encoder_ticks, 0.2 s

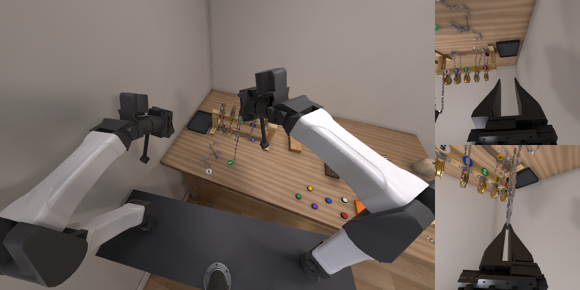R joints 40 13 77 30 95 3, 462 18 1120, 72 49 -50, -56 83 0, 6. L joints -3 -28 124 31 82 -7, 377 300 1046, 80 -9 -59, 12 99 2, 28. Camera 26 16 1497, 58 13 -81, 22 -98 0
2499,2194,2922,2392,3126,2078,6,2013,1734,3456,2397,2986,1970,28

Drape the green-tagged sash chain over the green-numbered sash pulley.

2503,2200,2899,2315,3204,2095,0,2013,1734,3456,2397,2986,1970,28
